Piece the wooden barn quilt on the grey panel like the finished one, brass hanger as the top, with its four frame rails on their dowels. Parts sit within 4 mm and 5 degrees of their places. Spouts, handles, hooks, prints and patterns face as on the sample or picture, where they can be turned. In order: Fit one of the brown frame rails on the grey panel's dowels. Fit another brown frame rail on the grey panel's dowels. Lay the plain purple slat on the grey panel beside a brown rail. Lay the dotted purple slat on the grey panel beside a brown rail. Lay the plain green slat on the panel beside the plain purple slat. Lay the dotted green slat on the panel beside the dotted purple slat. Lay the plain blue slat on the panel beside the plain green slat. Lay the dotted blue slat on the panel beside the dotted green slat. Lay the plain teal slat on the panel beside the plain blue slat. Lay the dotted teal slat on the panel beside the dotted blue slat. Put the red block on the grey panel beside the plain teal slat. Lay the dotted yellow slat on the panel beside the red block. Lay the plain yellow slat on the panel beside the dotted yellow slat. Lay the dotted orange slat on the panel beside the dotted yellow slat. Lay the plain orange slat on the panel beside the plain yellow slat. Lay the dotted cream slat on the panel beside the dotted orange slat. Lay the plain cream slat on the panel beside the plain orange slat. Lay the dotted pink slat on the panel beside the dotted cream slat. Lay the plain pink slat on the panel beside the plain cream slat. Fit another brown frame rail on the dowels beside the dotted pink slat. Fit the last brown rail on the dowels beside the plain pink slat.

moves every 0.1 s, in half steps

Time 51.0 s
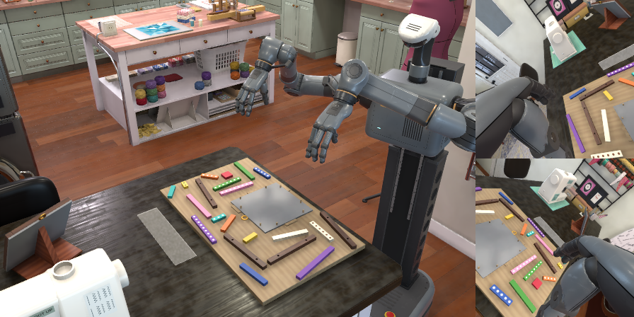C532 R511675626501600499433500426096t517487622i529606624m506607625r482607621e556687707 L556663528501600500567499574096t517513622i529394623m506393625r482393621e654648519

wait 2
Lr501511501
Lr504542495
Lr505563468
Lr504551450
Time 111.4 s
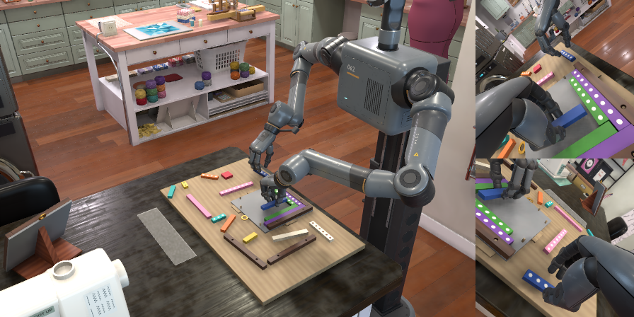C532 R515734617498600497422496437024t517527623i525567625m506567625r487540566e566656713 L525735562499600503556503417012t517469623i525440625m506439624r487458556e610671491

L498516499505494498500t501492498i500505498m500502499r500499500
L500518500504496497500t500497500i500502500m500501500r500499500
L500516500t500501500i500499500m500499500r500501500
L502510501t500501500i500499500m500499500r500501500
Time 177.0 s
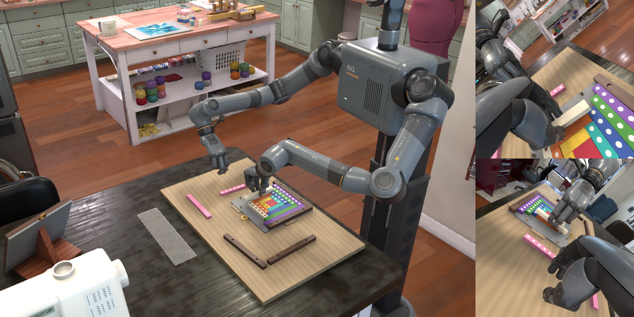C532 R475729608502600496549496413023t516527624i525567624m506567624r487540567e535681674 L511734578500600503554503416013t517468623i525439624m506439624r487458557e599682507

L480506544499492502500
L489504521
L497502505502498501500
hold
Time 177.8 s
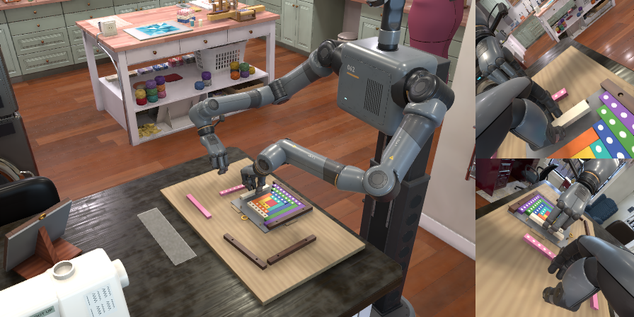C532 R475729608502600496549496413023t516527624i525567624m506567624r487540567e535681674 L509737582499600504556503417013t516469623i525439625m506439624r487458557e596684512

L502518501t500501500i500499500m500499500
L500510500i500498500m500499500
L500504500t500501500i500498500m500498500
Lt500502500i500497500m500497500
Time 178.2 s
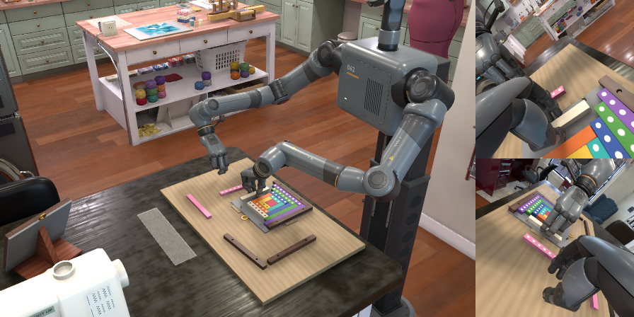C532 R475729608502600496549496413023t516527624i525567624m506567624r487540567e535681674 L509739582499600504556504417016t516470623i525437625m506437625r487458557e596685513

Lt500503500i500497500m500497500
Li500496500m500497500r500501502
Lr500501505
L500500500496500498500t501501500r500501505
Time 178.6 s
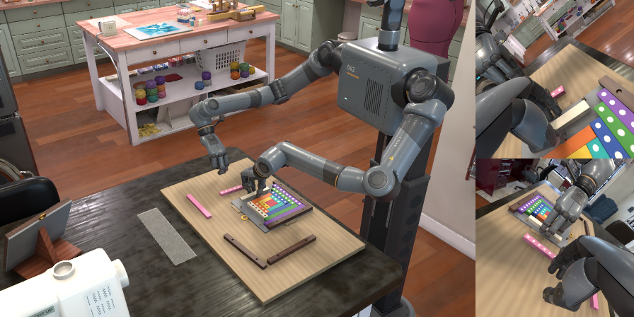C532 R475729608502600496549496413023t516527624i525567624m506567624r487540567e535681674 L509739582499600503556503417023t516473623i525433625m506434625r487459560e596685513

L499498502488500492500m500499500r500501506
L498496504478500486500r500501505
L497494505473500482500
L496494507472500481500r500500502
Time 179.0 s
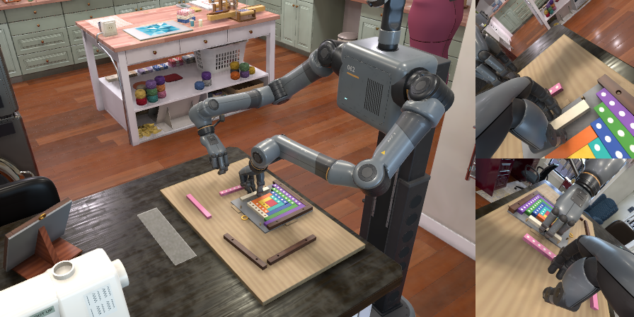C532 R475729608502600496549496413023t516527624i525567624m506567624r487540567e535681674 L509738582510599487555484418024t517473623i525433625m506433625r487460566e590681516

L497494505472500481500
L500494504474500484500
L505496494485500490500
L513498484
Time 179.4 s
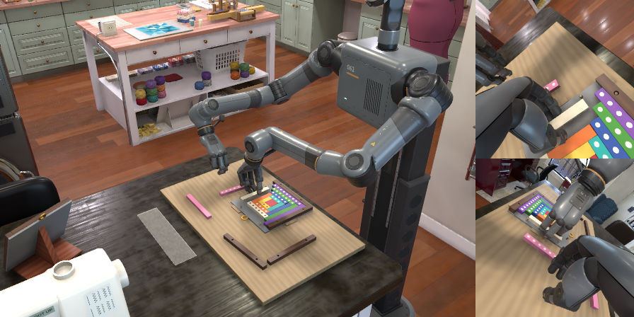C532 R475729608502600496549496413023t516527624i525567624m506567624r487540567e535681674 L509737581520594473553466422024t517473623i525433625m506433625r487460567e582677521

L515500479
L516500481
L514500487
L506496497
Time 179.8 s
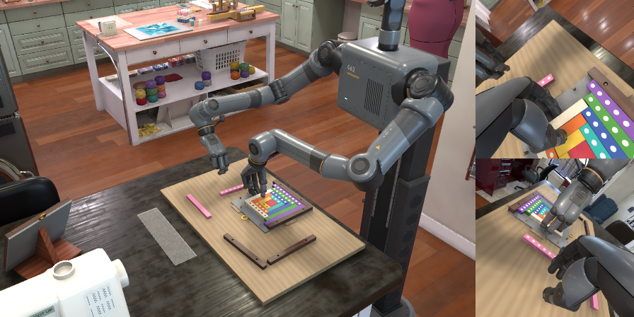C532 R475729607502600496549496413023t516527624i525567624m506567624r487540567e535681674 L512737578519594473553467422024t517473623i525433625m506433625r487460567e585678517

L498484508
L493472514498498499500
L496474500499490502500
R502500492 L503482477500480504500
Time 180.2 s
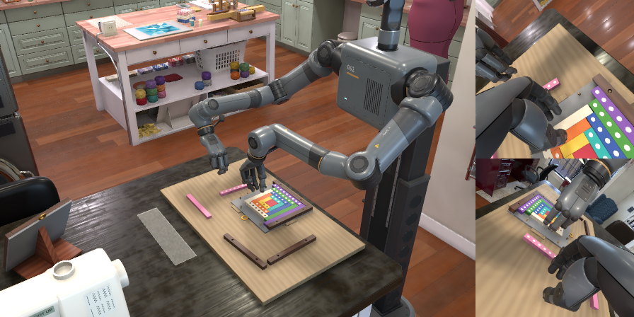C532 R475729608502600496549496413023t516527624i525567624m506567624r487540567e535681674 L511733579520594473557467425024t517473623i525433625m506433625r487460567e584677517

R510504454 L511490452501470507500
R520508414 L515494436503466508500
R524514393 L517498428503466508500
R523520399 L517500428501464507500
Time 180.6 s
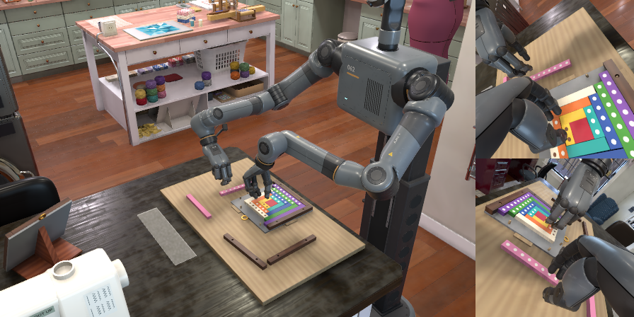C532 R478731593502600497549496413023t516527624i525567624m506567624r487540567e534683667 L514731567520596479574471439024t517473623i525433625m506433625r487460567e593680509

R513514439500500500500 L517500432501464507500
R505504482 L515500436500466509500
R501500503 L515500436500466509500
L518498435501464507500
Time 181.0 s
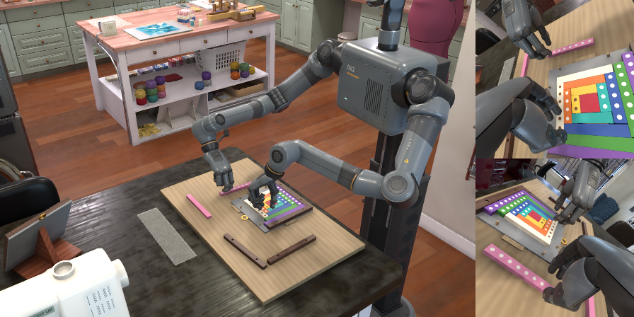C532 R480733585502600497549496413023t516527624i525567624m506567624r487540567e533684662 L518731551519597486590477464024t517473623i525433625m506433625r487460567e605682502

L517500432501464507500
L516500430501466507500
L518500430501466507500
L516500434500466509500
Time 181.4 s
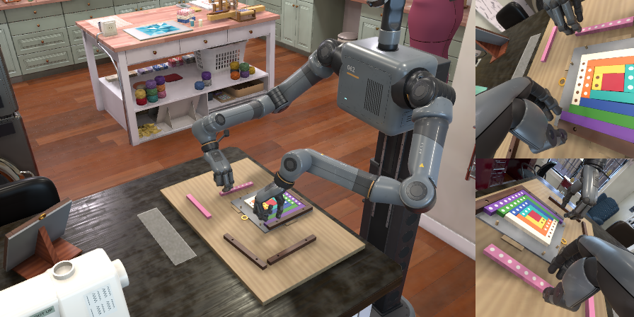C532 R480733585502600497549496413023t516527624i525567624m506567624r487540567e533684662 L521731536516598492598483489024t517473623i525433625m506433625r487460567e617684498

L516500434498466508500
L518500435501464507500e541498490
L519500433501464507500
L517500432501466507500
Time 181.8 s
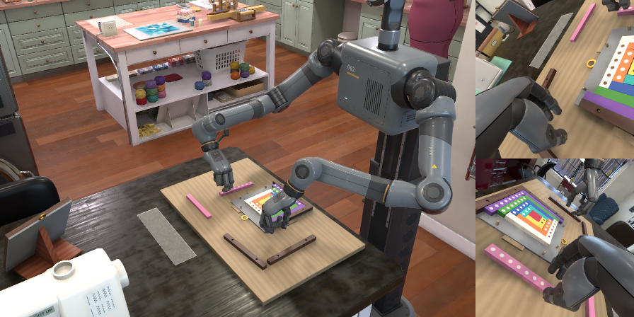C532 R480733585502600497549496413023t516527624i525567624m506567624r487540567e533684662 L525731521512599496598489515024t517473623i525433625m506433625r487460567e627684496

L517500432501466507500
L517498432500464509500
L517498432500464509500
L516498434501466507500
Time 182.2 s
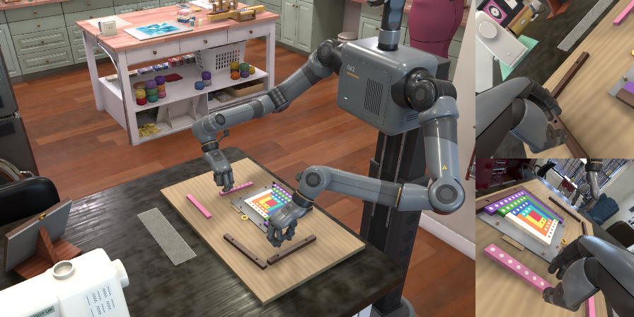C532 R480733585502600497549496413023t516527624i525567624m506567624r487540567e533684662 L528731507506600499591494541024t517473623i525433625m506433625r487460567e635684496

L517498432501466507500
L518498435500466509500
L513498448499468506500
L509500466500474504500
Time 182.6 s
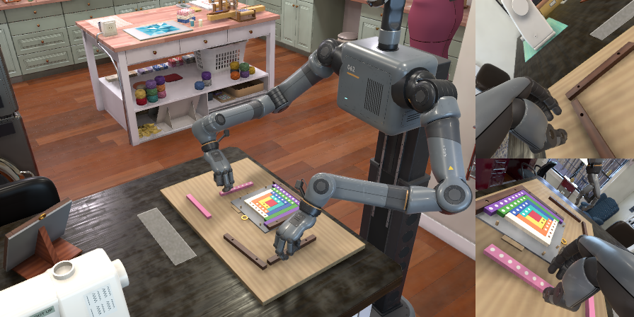C532 R480733585502600497549496413023t516527624i525567624m506567624r487540567e533684662 L531731495502600501580498560024t517473623i525433625m506433625r487460567e639685497

L504500484499486502500
L503500495499496502500
L500498500
hold
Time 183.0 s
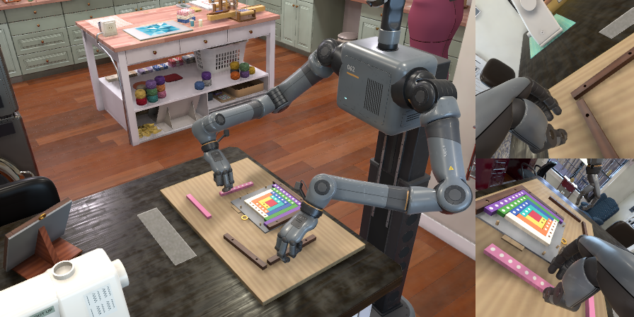C532 R480733585502600497549496413023t516527624i525567624m506567624r487540567e533684662 L531731493500600500576500565024t517473623i525433625m506433625r487460567e640686498

hold
hold
R500512500
R500524500
R500526500
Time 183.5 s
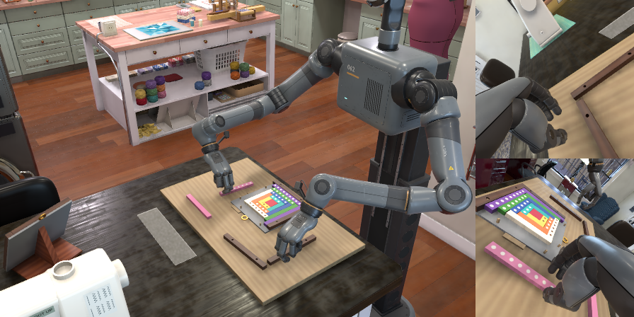C532 R480735585502600497549496413023t516527624i525567624m506567624r487540567e533685661 L531731493500600500576500565024t517473623i525433625m506433625r487460567e640686498

R498520499t500503500i500498500m500498500
R500514500t500505500i499493500m500495500
Ri500496500
R500502500t500505500i500496500m500495500
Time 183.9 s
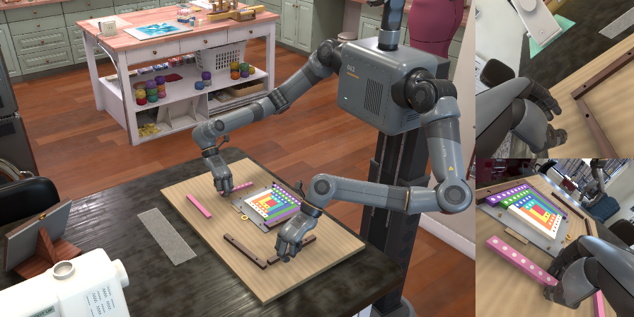C532 R480738585502600497549496413015t516531624i525562625m506563624r487540567e534685661 L531731493500600500576500565024t517473623i525433625m506433625r487460567e640686498

Rt500499500i500501500m500495500
Rt501502499i500499499m500499499
Rt501507498i500497499m500499499r500500498
Rt501512497i500495499m500498498r500500497
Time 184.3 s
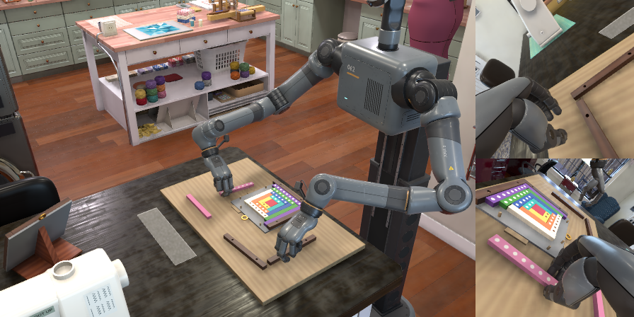C532 R480738585502600497549496413014t517531623i525562624m506562624r487540566e533685661 L531731493500600500576500565024t517473623i525433625m506433625r487460567e640686498

R502496501m500496498
R502484501r500500497
R500472500i500494498m500495498r500500497
R502464496500510500500r500500497
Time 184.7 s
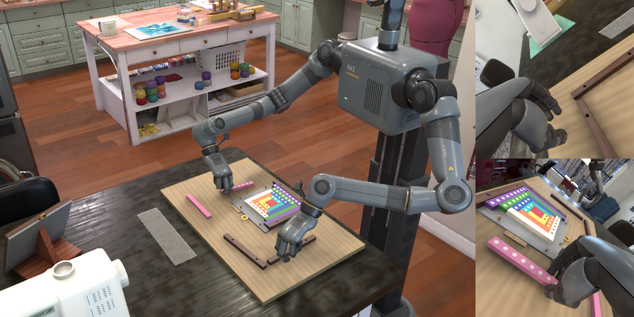C532 R480736585502600497549496413013t517533623i525562625m506562624r487540563e533685661 L531731493500600500576500565024t517473623i525433625m506433625r487460567e640686498

R506464492500522500500r500500497
R513476489500532500500
R517488484500536500500r500501497
R518496482500538500500
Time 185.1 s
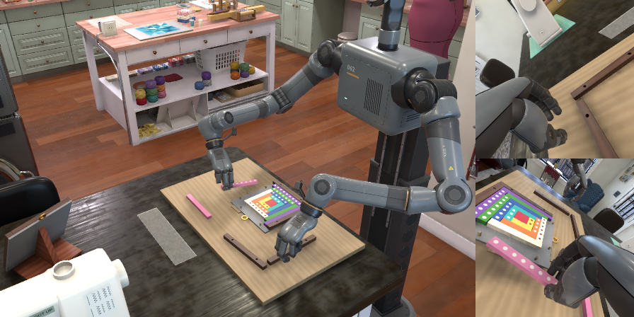C532 R482730582501600497529496404013t517532623i525562624m506562624r487541559e538687666 L531731493500600500576500565024t517473623i525433625m506433625r487460567e640686498

R516498481500538500500
R517500480500536500500r500501499
R517500480500536500500
R516500481500538500500
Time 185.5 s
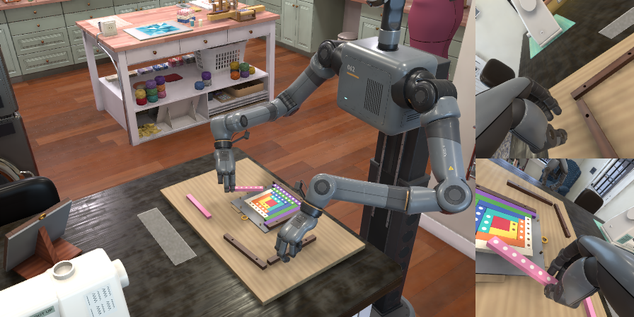C532 R486730578501600497502496400013t517532623i525562624m506562624r487542557e545691668 L531731493500600500576500565024t517473623i525433625m506433625r487460567e640686498

R518500482500538500500
R518500482499538502500
R517500480499538502500
R517500480500536500500
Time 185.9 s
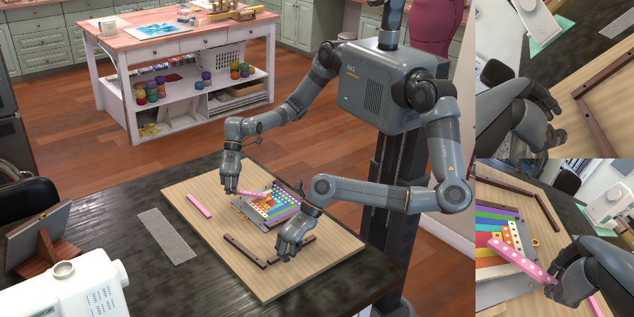C532 R489730574500600496473496404013t517532623i525562624m506562624r487542557e553696666 L531731493500600500576500565024t517473623i525433625m506433625r487460567e640686498

R516500481500536500500
R516502481500538500500
R516500481500538500500
R518500482502538501500
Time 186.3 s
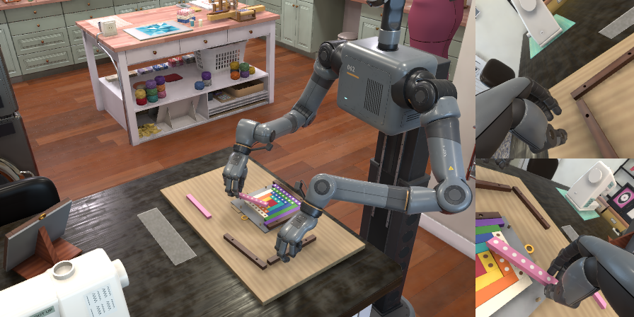C532 R493730570499600496447496415013t517532623i525562624m506562624r487542557e561701661 L531731493500600500576500565024t517473623i525433625m506433625r487460567e640686498

R517500480502538501500
R517502480500536500500
R516504481500536500500
R514506487500532500500e524508476
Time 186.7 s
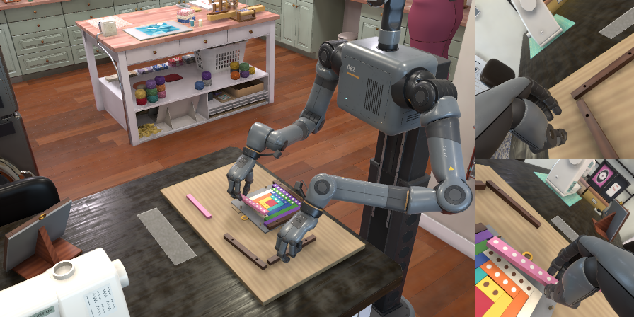C532 R496730566498600497425497434013t517532623i525562624m506562624r487542557e568704654 L531731493500600500576500565024t517473623i525433625m506433625r487460567e640686498

R509506491502526501500e505502491
R505504496501516503500e496500500
Le498494495
hold
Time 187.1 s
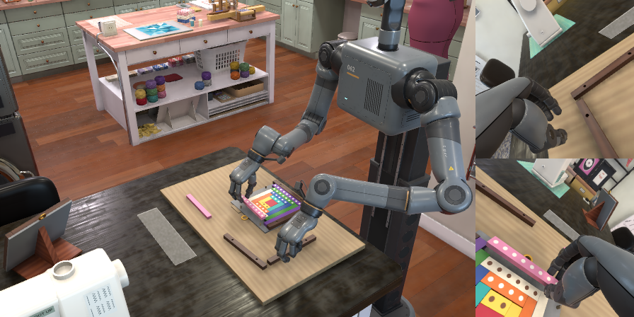C532 R498731564497600497417496444013t517532623i525561624m506562624r487542557e569705653 L531731493500600500576500565024t517473623i525433625m506433625r487460567e640686497

L500500500
hold
R499498497506498501500
R500498496512496504500
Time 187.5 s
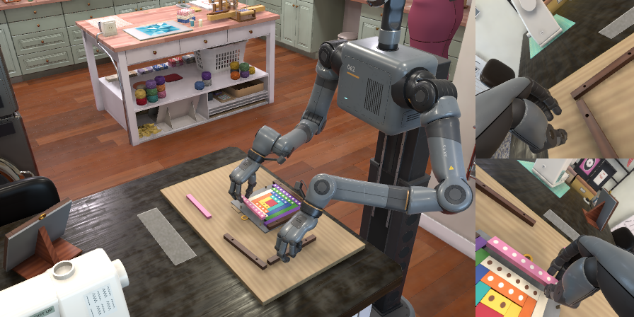C532 R497731564497600499418497443013t517532623i525561624m506562624r487542557e568704652 L531731493500600500576500565024t517473623i525433625m506433625r487460567e640685497

R500502496509498505500
R501510498t500507498i500496499m500497499
R503514499t500502500i500499500m500499500
R503514499t500499500i500501500m500501500
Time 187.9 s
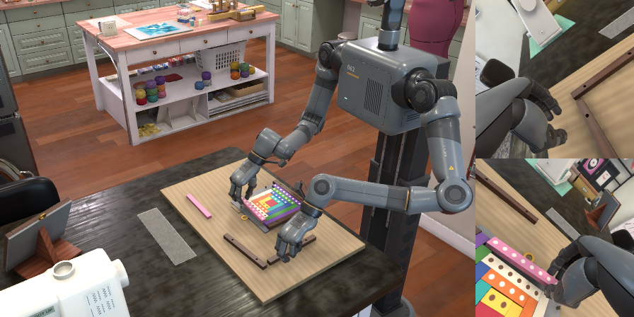C532 R497733564495600503418497443013t516532623i525562624m506562624r487542557e568704651 L531731493500600500576500565024t517473623i525433625m506433625r487460567e640685497

R502510496t500499500i500501500m500501500
R502506496t500499500i500502500m500502500
R501502498t500498500i500503500m500503500
R502500496501500498500t500497500i500503500m500503500
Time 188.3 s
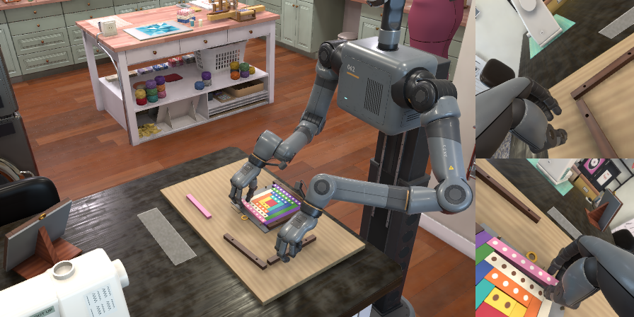C532 R498735563495600503418497443018t516530624i525564625m506564624r487542557e568704651 L531731493500600500576500565024t517473623i525433625m506433625r487460567e640685497

R506498485506500488500t500497500r500500501e471496483
R511498470510502476500r500499502e447488468
R512496463513502471500t501499500i500501500r500499505e438482459
R513496462514502469500t501499500m500501500r500499505e440478455
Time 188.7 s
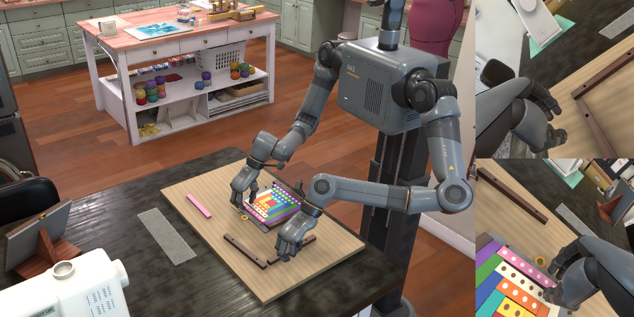C532 R500734558509599510418513444022t516527624i525566625m506566624r487541559e559702645 L531731493500600500576500565024t517473623i525433625m506433625r487460567e640685497

R513496462514502469500r500499506e442474452
R513496466512502472500r500499505e449474455
R512504481506500483500e473486475
R510514498503500495500e496498495
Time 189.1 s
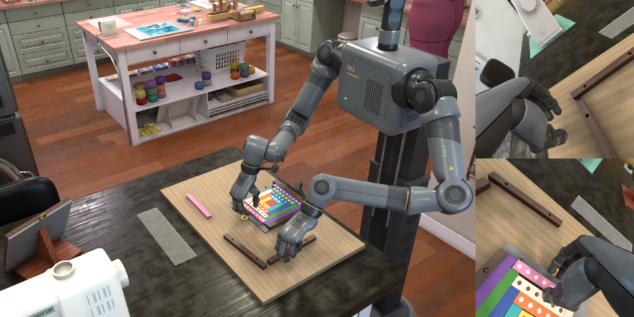C532 R504734552528594518422533446024t517527624i525567625m506567624r487540566e549698637 L531731493500600500576500565024t517473623i525433625m506433625r487460567e640685497

R511512506
R512504506
R512500506
R507498504
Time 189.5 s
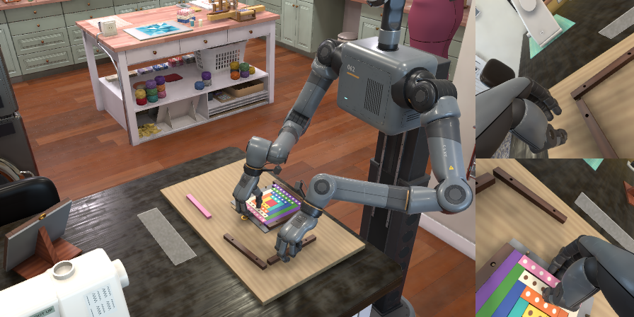C532 R506736553528594518422533447024t517527624i525567625m506567624r487540566e550698638 L531731493500600500576500565024t517473623i525433625m506433625r487460567e640685497

R496484495
R486472493 L497500501
R473474500496500503500 L485502508
R461482514495500506500 L469504516
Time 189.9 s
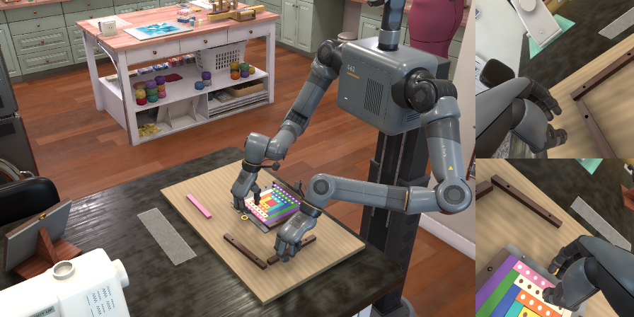C532 R503731552527595517422532446024t517527624i525567625m506567624r487540566e549697638 L530731493500600501576500565024t517473623i525433625m506433625r487460567e639686497

R442490529493500510500 L446504526
R423494539492500512500 L428506535
R413498543491500513500 L422504538
R411500542491500513500 L421502540
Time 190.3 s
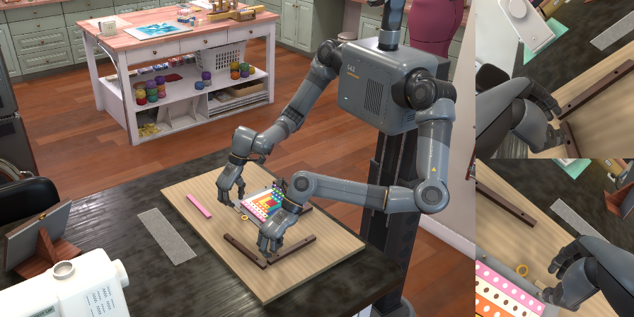C532 R488730559519597512420522445024t517527624i525567625m506567624r487540566e545696643 L516732500500600500576499565024t517473623i525433625m506433625r487460567e624688501

R415502542491500513500 L422502538
R416500540491502513500 L425506536
R416500540491502513500 L442512529e440492521
R416500540491500513500 L460514520
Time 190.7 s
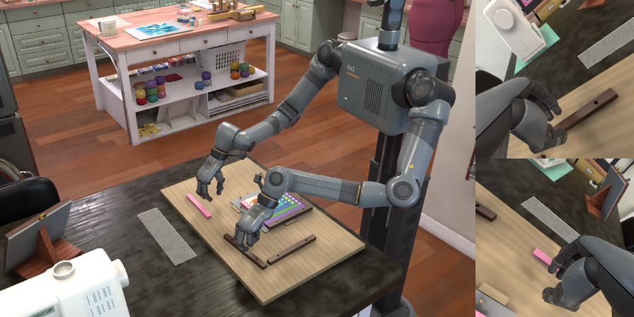C532 R469730568510599505418511444024t517527624i525567625m506567624r487540566e541694649 L500734508501600500576499564024t517473623i525433625m506433625r487460567e608688507

R416504540491500513500 L479510510
R420508537491500513500
R436512532493500514500
R459516524494500511500
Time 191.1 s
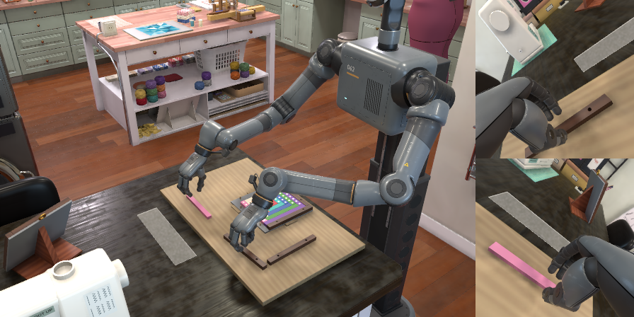C532 R452731576500600498417499444024t517527624i525567625m506567624r487540566e538691652 L498735509500600500576500564024t517473623i525433625m506433625r487460567e606687508

R480512512
hold
R501500498499500502500
hold
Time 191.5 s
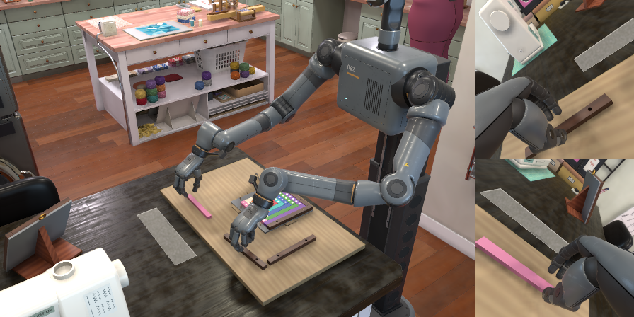C532 R449733577498600497417497444024t517527624i525567625m506567624r487540566e538691652 L498735509500600500576500564024t517473623i525433625m506433625r487460567e606687508

hold
R501510503500502500500
R501520503
R501524503500502500500
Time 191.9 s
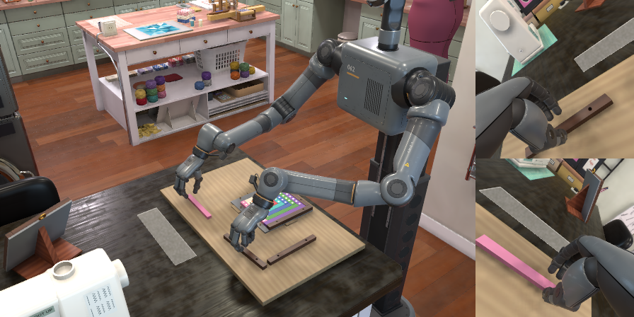C532 R449735578498600497417496444024t517527624i525567625m506567624r487540566e539691652 L498735509500600500576500564024t517473623i525433625m506433625r487460567e606687508

R500520500t500503500i500498500m500497500
R500514500t500505500i500495500m500495500
R501506498t500505500
Rt500505500i500495500m500495500
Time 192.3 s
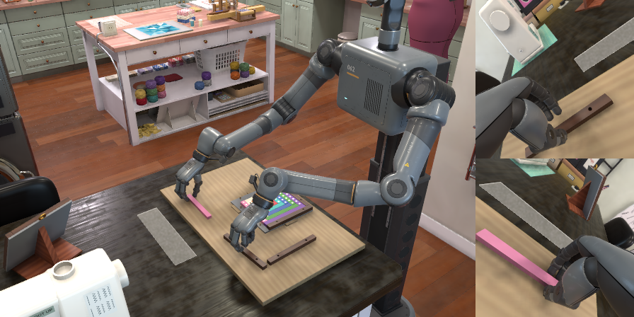C532 R449738578498600497417496445016t517531624i525563625m506563625r487540566e539692651 L498735509500600500576500564024t517473623i525433625m506433625r487460567e606687508

Rt500502500i500495500m500495500
Rt500502499i500499499m500499499
Rt501507498i500498499m500499499r500500499
Rt501512496i500497498m500498498r500500497
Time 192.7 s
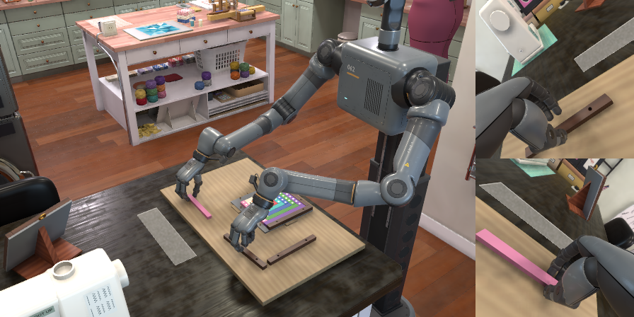C532 R449738577498600497417496445014t517531624i525562624m506562624r487540566e539692651 L498735509500600500576500564024t517473623i525433625m506433625r487460567e606687508

R500498500t501511497m500496498
R502484501i500495498m500495498r500500497
R502470501r500500497
R507464499500490500500r500500497
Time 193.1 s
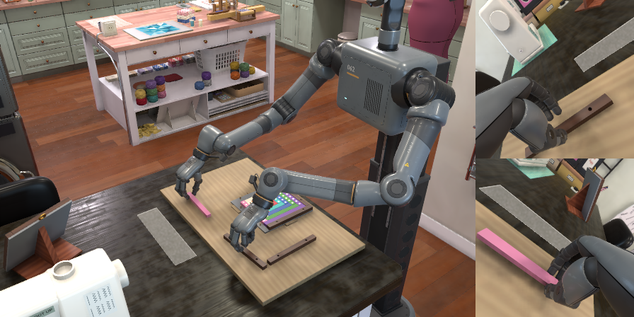C532 R449735578498600497417496445013t517533623i525562624m506562624r487540562e539691652 L498735509500600500576500564024t517473623i525433625m506433625r487460567e606687508

R516466499500478500500i500495499r500500497
R528476499500470500500
R536486496500466500500r500501497
R539494495500464500500
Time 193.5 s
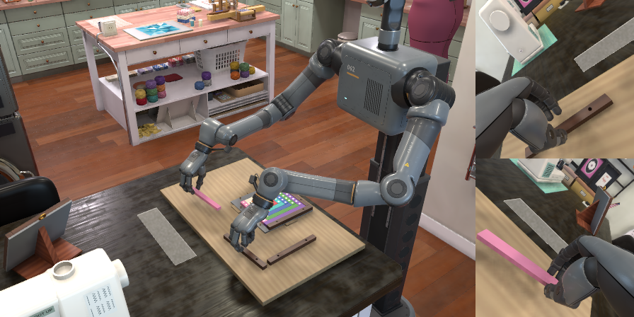C532 R455730577498600497430496429013t517533623i525562624m506562624r487540559e538690657 L498735509500600500576500564024t517473623i525433625m506433625r487460567e606687508

R539498495500462500500
R539500495500464500500r500501499
R539500495500464500500
R539500495499464497500
